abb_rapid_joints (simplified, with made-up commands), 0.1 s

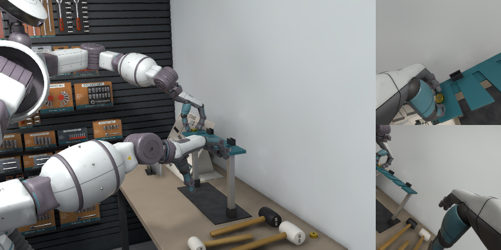R joints -16 57 28 130 52 -28 12, 563 -423 301, 55 15 -82, 79 21 57, 119, tips 21 -14 152, 30 130 154, 6 130 155. L joints 115 47 -107 106 55 -64 77, 766 176 292, -1 -1 -100, -99 -10 1, 35, tips 21 -30 153, 30 -85 154, 6 -86 154. Torso joints 513. Base. Camera 114 -1455 693, 35 91 -22, 93 -37 -4
T_ROB_R: MoveAbsJ [-16.4,57.3,28.4,130.0,51.6,-27.6,11.9], v10, fine, tool0;
T_ROB_R: g_MoveTo 119.0;
T_ROB_R: Set_thumb [21.3,-13.6,151.9];
T_ROB_R: Set_index [29.9,129.6,153.6];
T_ROB_R: Set_middle [5.8,130.3,154.5];
T_ROB_L: MoveAbsJ [114.7,46.6,-106.9,106.2,54.6,-64.5,77.3], v10, fine, tool0;
T_ROB_L: g_MoveTo 34.8;
T_ROB_L: Set_thumb [21.2,-30.4,152.7];
T_ROB_L: Set_index [29.8,-85.5,154.5];
T_ROB_L: Set_middle [6.0,-85.7,154.4];
Set_torso [513.4];
Set_base [0.0,0.0,0.0];

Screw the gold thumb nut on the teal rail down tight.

T_ROB_R: MoveAbsJ [-16.4,57.4,28.6,130.1,51.7,-27.6,11.9], v20, fine, tool0;
T_ROB_R: Set_index [30.0,129.5,153.6];
T_ROB_R: Set_middle [5.7,130.2,154.5];
T_ROB_L: MoveAbsJ [114.6,41.9,-106.6,105.0,53.7,-79.0,96.9], v200, fine, tool0;
T_ROB_L: g_MoveTo 35.1;
T_ROB_L: Set_thumb [21.2,-30.3,152.6];
T_ROB_L: Set_index [29.8,-85.7,154.8];
T_ROB_L: Set_middle [6.0,-85.6,154.5];
Set_base [-0.1,-0.1,0.0];
